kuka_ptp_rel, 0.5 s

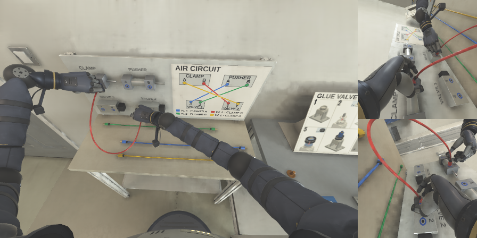R joints 42 -1 -62 72 29 -27 -33, 594 201 102, 65 23 -72, 4 94 34, 7, tips 17 31 106, 18 62 108, 6 44 74, -10 40 66, -21 39 60. L joints 34 48 -4 85 93 -80 -96, 600 358 263, 64 -13 -76, 4 99 -14, 7, tips 18 -31 107, 18 -62 108, 6 -44 74, -10 -40 66, -21 -39 59. Torso joints 795. Base. Camera 127 2 652, 64 1 -77, 2 -100 0

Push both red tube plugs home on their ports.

R: PTP_REL {A1 -0.09, A2 0.01, A3 0.01, A4 0.05, A5 -0.07, A6 0.00, A7 0.02}
R: GRIP(0.5)
R: SET_thumb({thumb_x 0.0, thumb_y 3.3, thumb_z 0.2})
R: SET_index({index_x 0.9, index_y -7.6, index_z 0.3})
L: PTP_REL {A1 0.05, A2 -0.03, A3 -0.03, A4 -0.07, A5 -0.02, A6 -0.01, A7 -0.03}
L: GRIP(0.5)
L: SET_thumb({thumb_x 0.0, thumb_y -3.4, thumb_z 0.1})
L: SET_index({index_x 0.9, index_y 8.6, index_z 0.2})
